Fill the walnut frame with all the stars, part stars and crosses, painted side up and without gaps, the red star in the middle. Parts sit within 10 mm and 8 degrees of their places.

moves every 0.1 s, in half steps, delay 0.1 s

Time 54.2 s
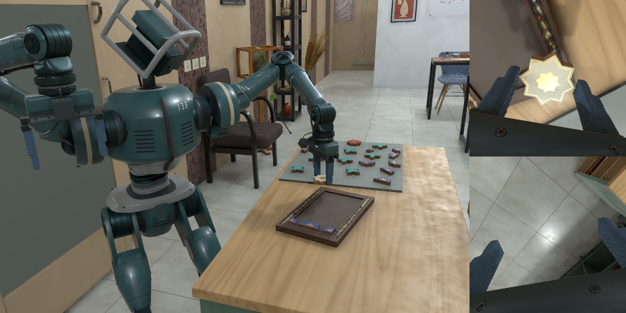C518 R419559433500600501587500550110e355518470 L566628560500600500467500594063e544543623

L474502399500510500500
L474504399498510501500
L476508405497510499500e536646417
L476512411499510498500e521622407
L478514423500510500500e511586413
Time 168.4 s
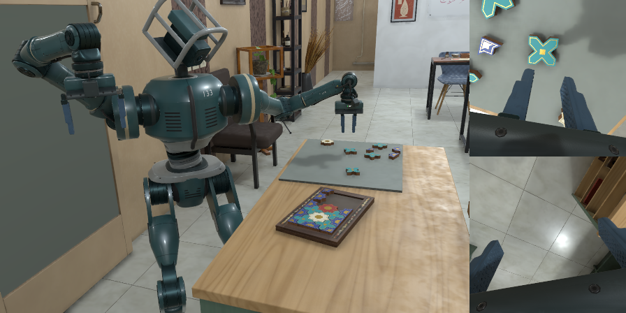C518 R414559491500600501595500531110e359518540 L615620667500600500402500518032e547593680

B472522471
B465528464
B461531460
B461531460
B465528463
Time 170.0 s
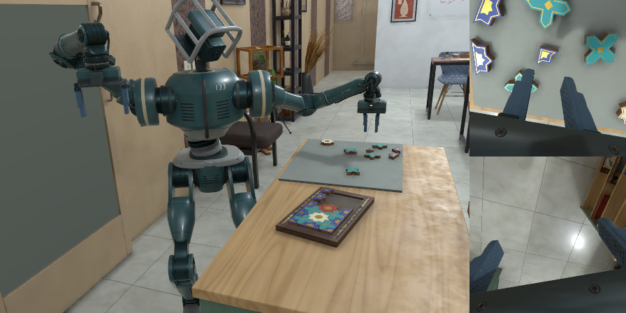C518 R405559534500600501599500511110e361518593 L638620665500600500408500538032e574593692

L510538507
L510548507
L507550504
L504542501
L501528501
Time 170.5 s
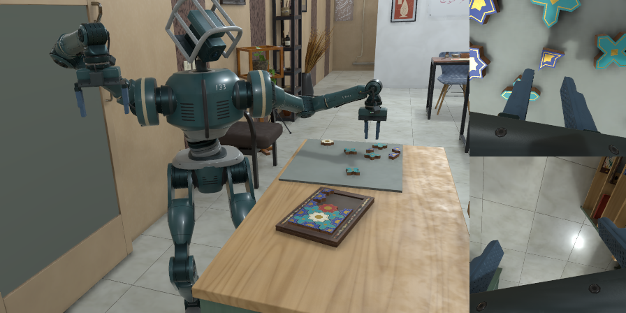C518 R405559534500600501599500511110e361518594 L640630666500600500408500538032e573595692

L500514500
hold
hold
hold
L500510500
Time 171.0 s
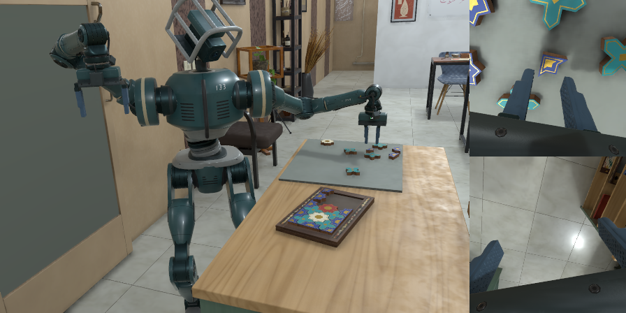C518 R405559534500600501599500511110e361518594 L640633666500600500408500538032e572597692

L500520500
L500526500
L500526500
L500520500e497514494
L501512501
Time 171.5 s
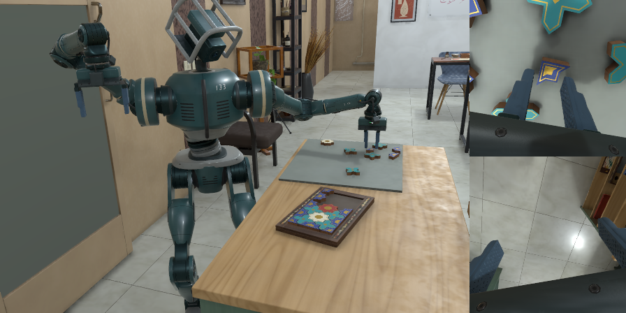C518 R405559534500600501599500511110e361518594 L640639666500600500408500538032e572598692

hold
L499502501
L499500499501500499468
L500500500
hold
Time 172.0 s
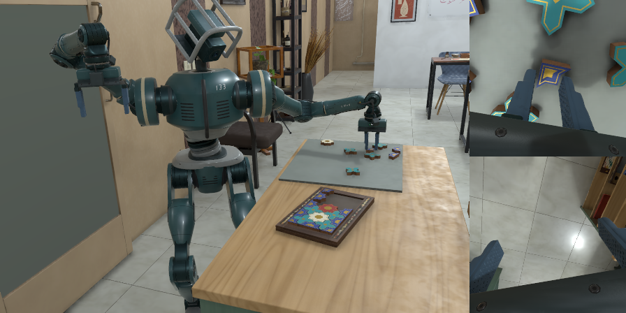C518 R405559534500600501599500511110e361518594 L640640666501600500408501538023e571600691

hold
L500498500
L500486500
L499474496
L491470476500496500500
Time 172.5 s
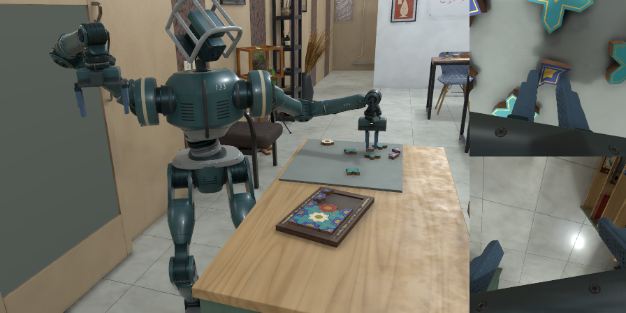C518 R405559534500600501599500511110e361518594 L640638666500600500408500538021e571599691

L480470453499490501500
L470474429499480501500
L464478410499472501500
L461484404500470500500e518522469
L461488404499468501500e520520466
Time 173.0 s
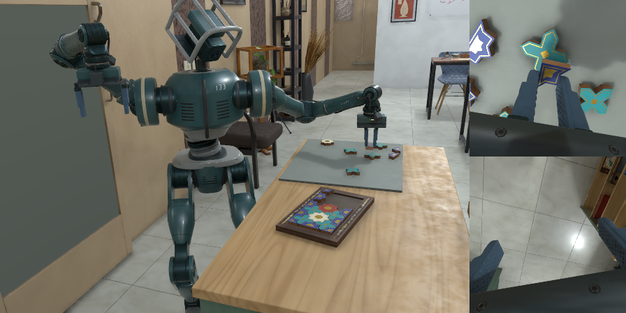C518 R405559534500600501599500511110e361518594 L633631649500600500402500522021e574600689

L461488404499468501500e526498475
L459490406499468501500e529488475
L458492404499468501500e530488471
L459494403497468500500e535480467
L459494403497468500500e538482461
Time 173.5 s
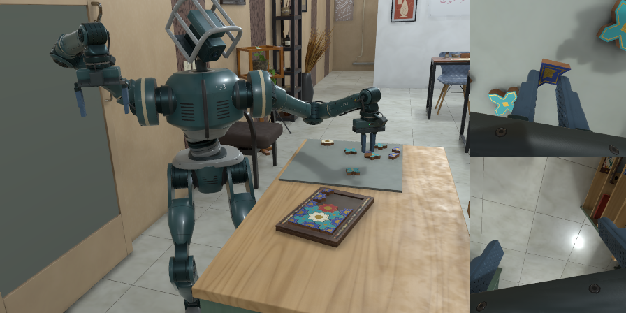C518 R405559534500600500599500511110e361518594 L622628622500600501400500492021e581600680

L459494403499468501500
L462496403499468501500
L462496403497468500500e542458448
L459496403497468500500e542446446
L457498403497468503500e539446437
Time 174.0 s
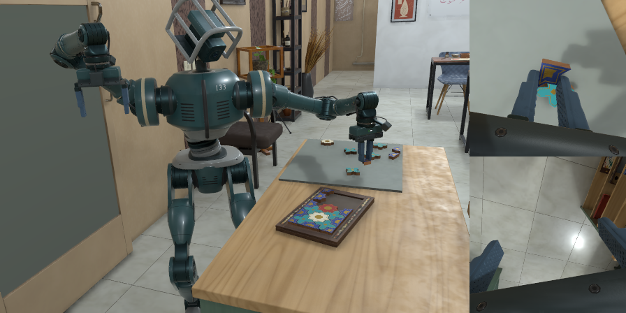C518 R405559534500600500599500511110e361518594 L611627596501600501407501463021e592593667

L458500402497468503500
L459502403499468501500
L459502403497470500500
L461504402497470500500
L462506406499468501500
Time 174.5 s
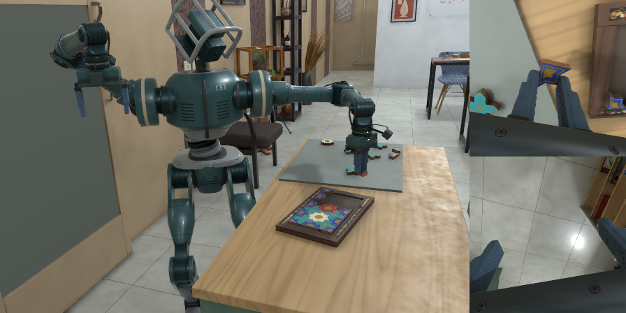C518 R405559534500600500599500511110e361518594 L600627569500600501422501437021e602574646

L463508413499468501500
L468512423496472501500
L474516439496476501500e480452427
L482516459499484501500e483466447
L489516474499492501500e488484464
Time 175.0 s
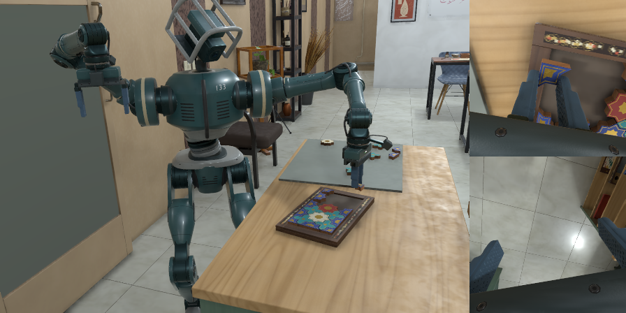C518 R405559534500600500599500511110e361518594 L592630549500600500442500419021e599553621

L496512487
hold
hold
hold
L501506501
L501512504
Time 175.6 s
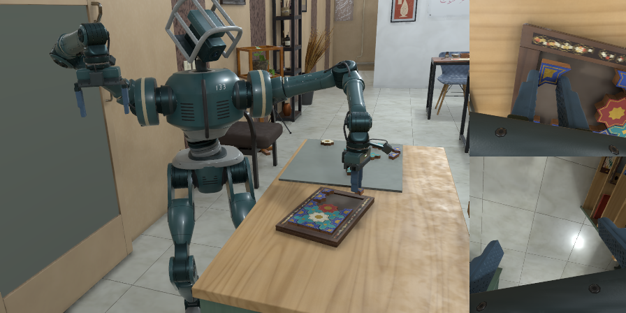C518 R405559534500600501599500511110e361518594 L591632547499600500444500417021e598551617

L500516503
L500518500
L501518499e495492489
L501518501e493488487
L503512500e497496494
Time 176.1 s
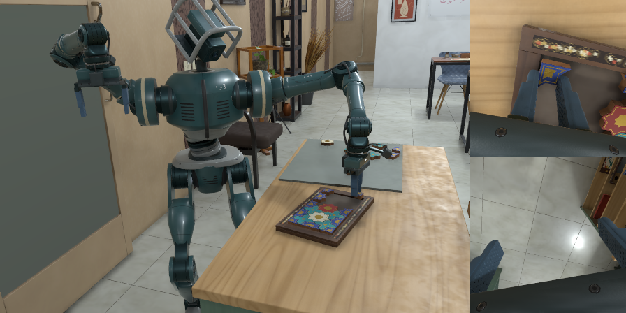C518 R405559534500600501599500511110e361518594 L591637547500600500443500418021e597551615

L503508500
L503506500
L500504500500500500510
L500504500500500500505
L500500500
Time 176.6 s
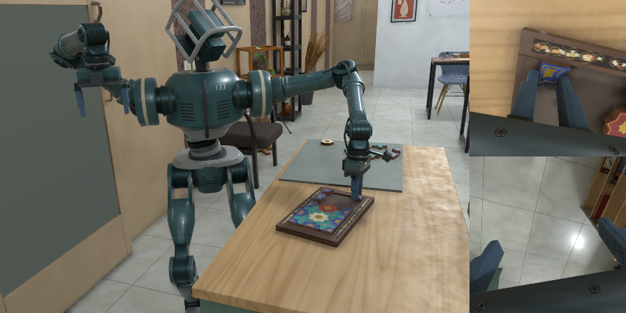C518 R405559534500600501599500511110e361518594 L591639547499600500443500418022e597550614

L500488500
L504476504
L518472524501504499500
L532472547500508497515
L547474569499516499500
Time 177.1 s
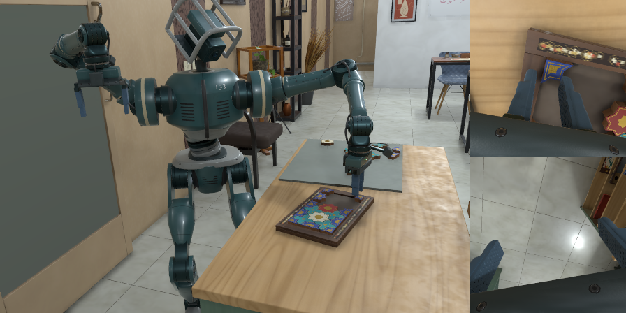C518 R405559534500600501599500511110e361518594 L592636548500600500443500418026e598550618

L558478586500526500500
L559486590503528500500
L559492590501528499500e491654595
L560494592501528499500
L563494597504528499500
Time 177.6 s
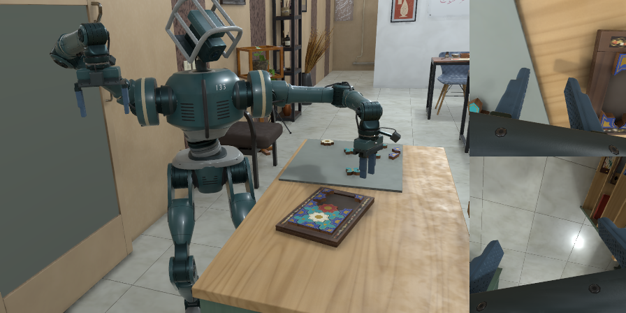C518 R405559534500600501599500511110e361518594 L607630571499600499425499433041e601578646

L562494596504528499500e473550556
L560496594503530497500e476522559
L560496594503530497500e479502562
L562496596501530499500e481500552
L562496593503528500500e481504543
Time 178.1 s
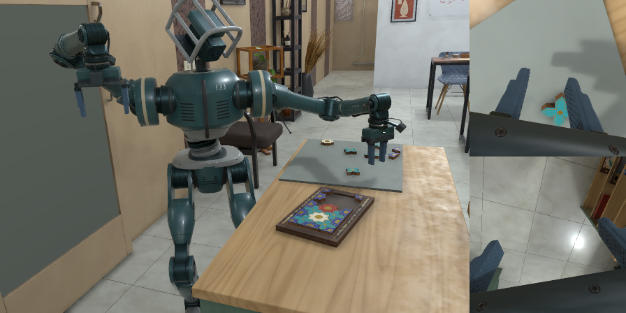C518 R405559534500600501599500511110e361518594 L623629597500600499410499456041e594592663

L562496593504528499500
L562498593503530497500
L560500592501530499500
L560500592501528499500e488500520
L562502593501528499500
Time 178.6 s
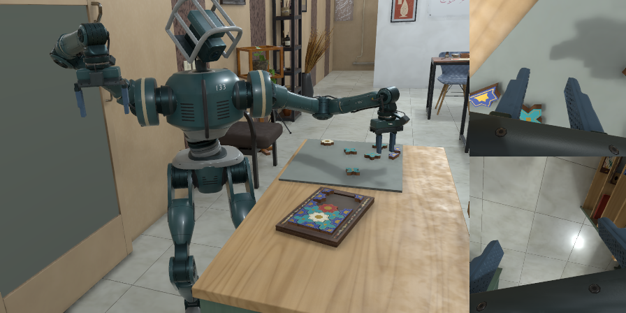C518 R405559534500600501599500511110e361518594 L640628622500600500402500483041e589593673

L560504592501530499500
L559506590501530499500
L559506587501528499500
L556508582501528499500e512488489
L550512572501526499500e513494482
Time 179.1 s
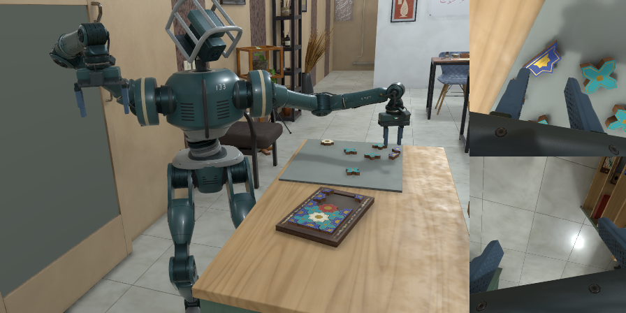C518 R405559534500600501599500511110e361518594 L656629647499600499400499510041e589589676

L539514557501522499500e513492482
L528516540503514497500e512494486
L519516523501508499500
L510510510
hold
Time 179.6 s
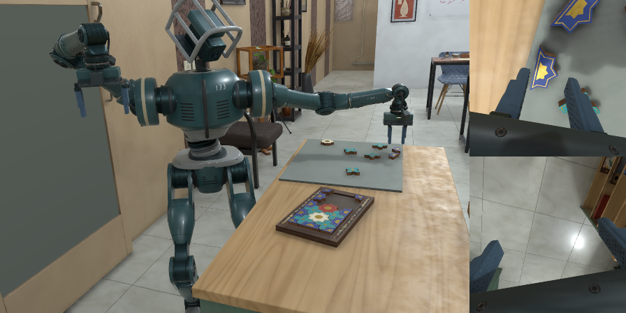C518 R405559534500600501599500511110e361518594 L665634661499600500404499527041e592588672

L500500500501500499500
hold
hold
L501508499
L499518499
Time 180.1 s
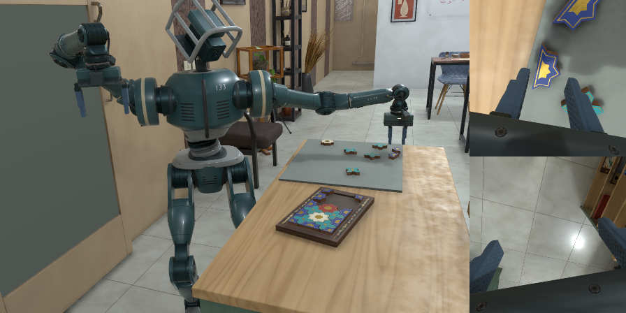C518 R405559534500600501599500511110e361518594 L665634662500600500404500527041e592588672

L499526499
L500526500
L500518500
L500510500
L500506500
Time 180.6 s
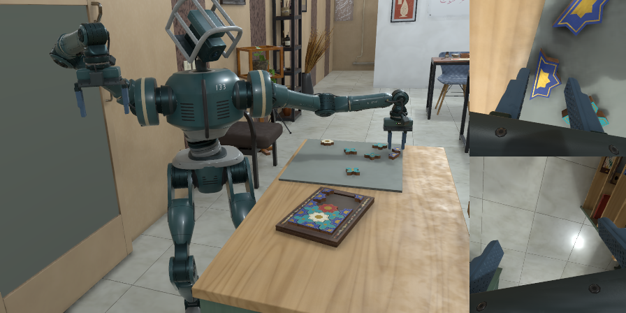C518 R405559534500600501599500511110e361518594 L665640661500600500404500527041e591590672

hold
hold
L500500500500500500460
L500500500500500500460
L500500500500500500461
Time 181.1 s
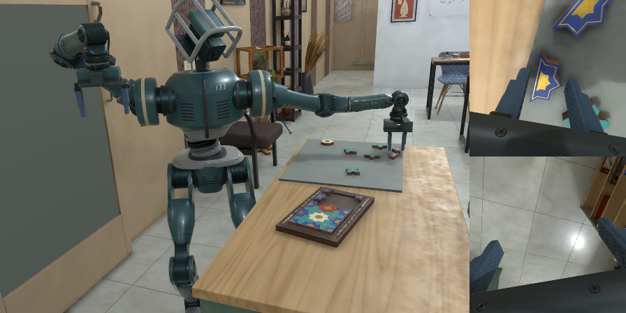C518 R405559534500600501599500511110e361518594 L665640661500600500404500527039e591590672

hold
L500496500
L500486500
L497474497
L482470478500496500500
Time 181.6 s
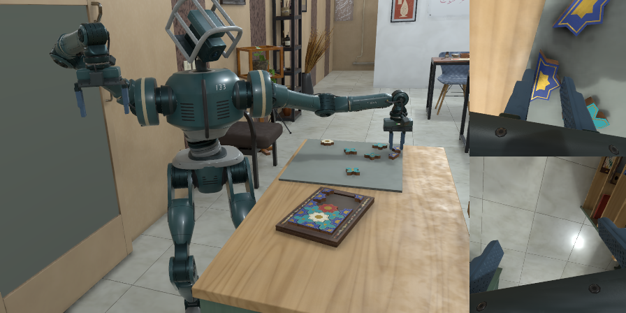C518 R405559534500600501599500511110e361518594 L665639661500600500404500527031e591589672

L464470457500492500500
L449474435500484500500
L439480420499474501500
L434486414499470501500e486536497
L432488412499470501500
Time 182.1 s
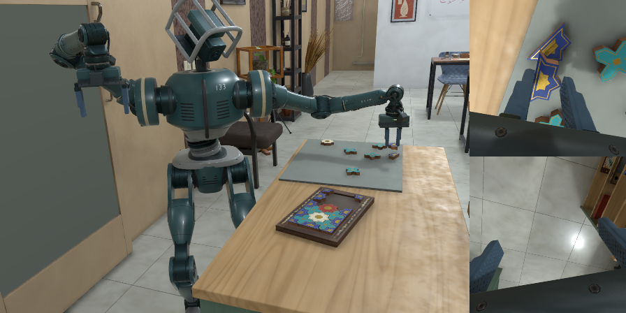C518 R405559534500600501599500511110e361518594 L655632648501600501401500515031e587594676

L431490411497470500500e494520494
L432492412497472503500e501504496
L431494411497472503500e507494493
L432494410499470501500e512490489
L431496411499470501500e515494480
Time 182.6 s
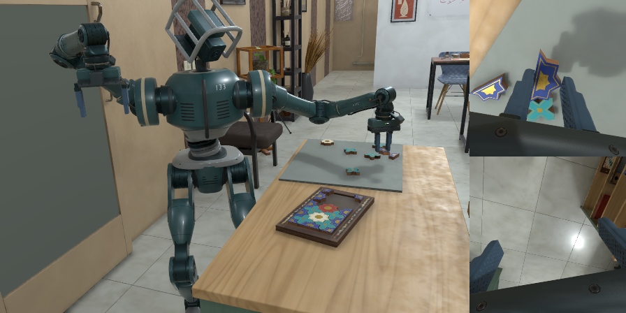C518 R405559534500600501599500511110e361518594 L638629627500600501400500490031e586598674

L432496412497470503500e515508466
L434496411499472501500e518508458
L434498411499472501500
L431498411497470500500
L431498411497470500500
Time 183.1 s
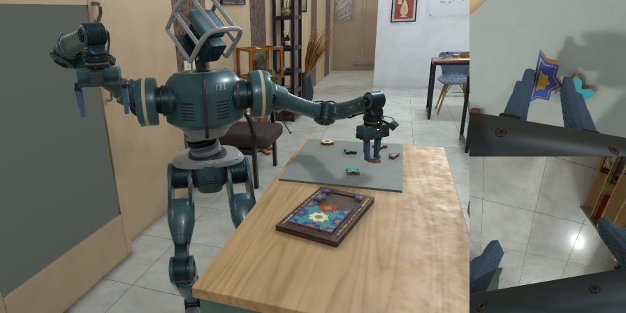C518 R405559534500600501599500511110e361518594 L618628600500600501408501461031e591597665

L431500408497472503500
L431502408497472503500
L431502408499470501500
L431502411499472501500
L438506421497474503500
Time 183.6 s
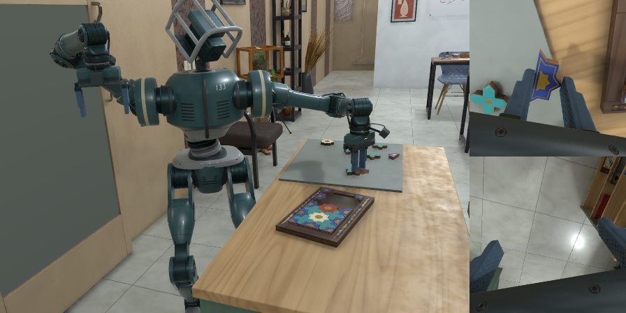C518 R405559534500600500599500511110e361518594 L599628576500600501422501437031e600584649

L445508428497474503500e500348414
L450510434497474503500
L453514440499476501500
L464516454499484501500
L477518467499492501500
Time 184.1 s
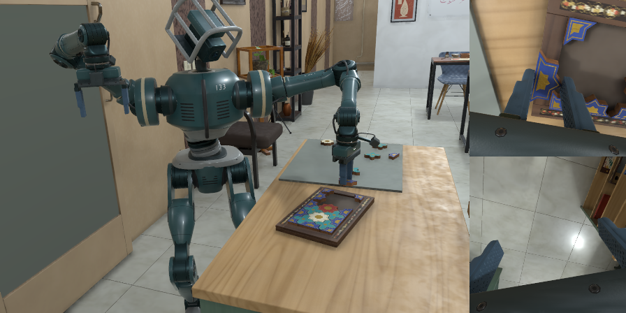C518 R405559534500600500599500511110e361518594 L584631557500600501440501420031e599550625

L488514481
hold
L499500499497500500500
hold
hold
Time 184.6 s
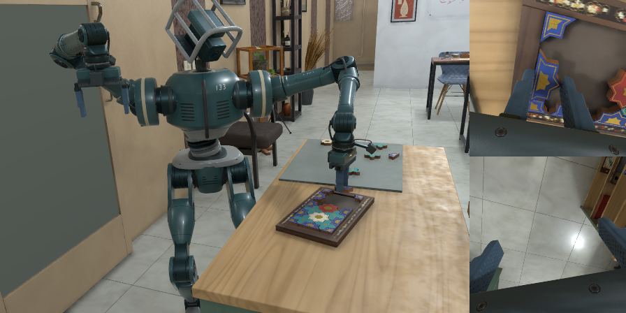C518 R405559534500600501599500511110e361518594 L581634553500600500443500418031e597547619

L501504499
L503508497500498500500
L501512499
L500516500
L500516500
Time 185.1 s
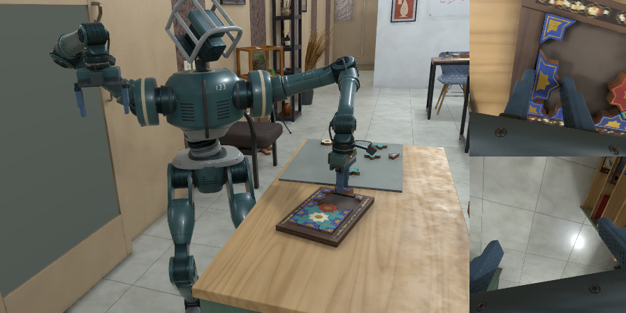C518 R405559534500600501599500511110e361518594 L581635552500600500444500417031e597547618

L500514500
L501512501
L503508503
L501504501
L500504500500500500510
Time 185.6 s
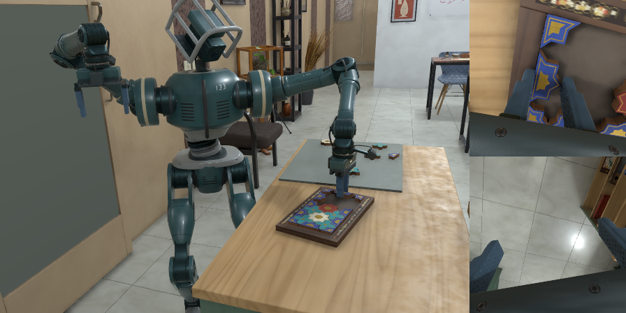C518 R405559534500600501599500511110e361518594 L582639553500600500444500417031e597548617

L500504500500500500504
L500500500
L500488500
L501476504500502500500
L515472519500512500500
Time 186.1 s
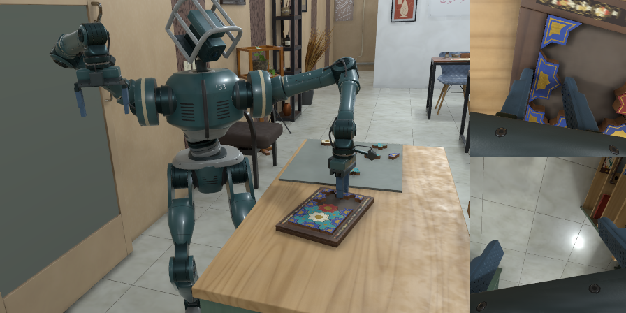C518 R405559534500600501599500511110e361518594 L582638553500600500444500417035e597548617

L530472535501522499507
L547474555501528499500e525558587
L555478566501534499500e525608607
L554486568500534500500e511646598
L551490565501532499500e491642578
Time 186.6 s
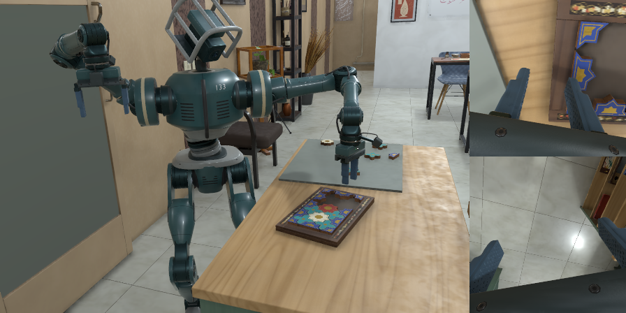C518 R405559534500600501599500511110e361518594 L591631564500600500427500431042e602562637

L555492569503532497500e478618563
L559492573503534497500e472590557
L561494578501536499500e475550558
L562494579501536499500e480514560
L564494578503538497500e482504556
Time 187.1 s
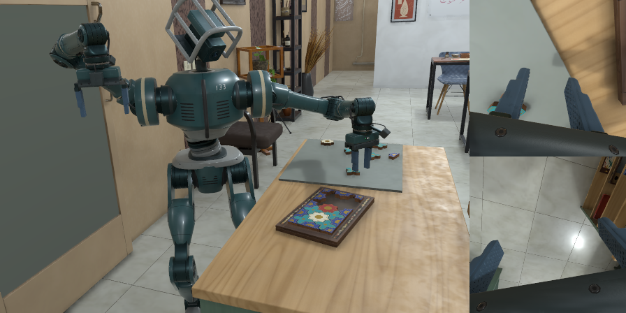C518 R405559534500600501599500511110e361518594 L605629583499600499409499458042e597591655

L562494576503538497500e481510546
L562494576503536497500
L562496576504536499500
L562498576503536500500
L561498575501536499500
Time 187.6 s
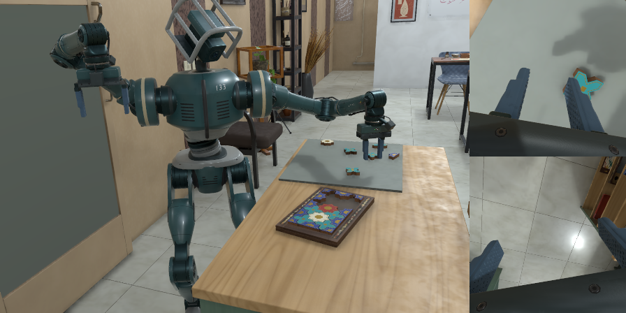C518 R405559534500600501599500511110e361518594 L622627604500600500400500493042e591594668

L562500576501538499500
L561500575501538499500
L562502576501538499500
L562504576501538499500e494492514
L557506570501536499500e497492508
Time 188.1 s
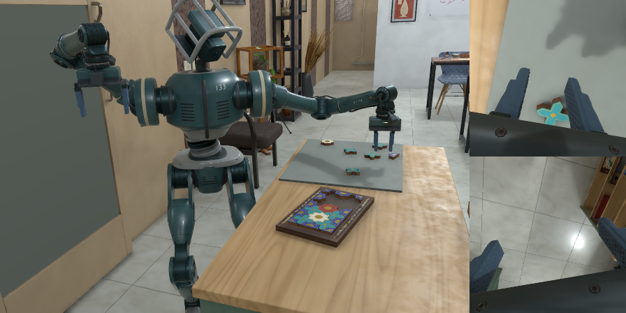C518 R405559534500600501599500511110e361518594 L637627622499600500403500524042e588593675

L554508565501536499500
L547510557501538499500
L539512546501538499500
L529516533501532499500
L518516522501522499500e500506497
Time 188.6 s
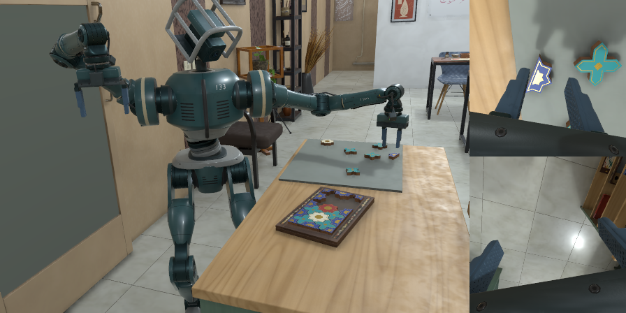C518 R405559534500600501599500511110e361518594 L652630642499600500419500559042e588590677

L508512511501512499500
L504506504
hold
hold
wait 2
L501512499500502500500
